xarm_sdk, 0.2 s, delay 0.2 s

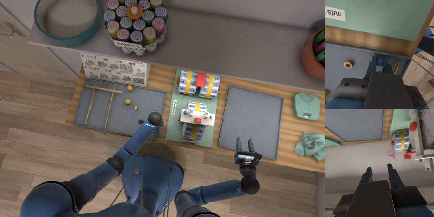R 411 -449 302, 87 -1 -50, -3 100 -7, 46. L 447 10 33, 0 0 -100, -100 0 0, 20. Base. Camera 276 -62 1312, 22 4 -98, 18 -98 0
right.set_servo_cartesian([411.0, -448.8, 302.3, -171.6, 59.8, -171.3])
right.set_gripper_position(415)
left.set_servo_cartesian([446.9, 9.9, 32.6, 179.9, 0.1, -89.9])
left.set_gripper_position(184)
base.move(0.0, 0.0, 0.0)

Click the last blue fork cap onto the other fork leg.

left.set_servo_cartesian([490.6, 9.8, 93.0, 180.3, -0.4, -89.4])
left.set_gripper_position(0)
base.move(0.0, -0.1, 0.0)
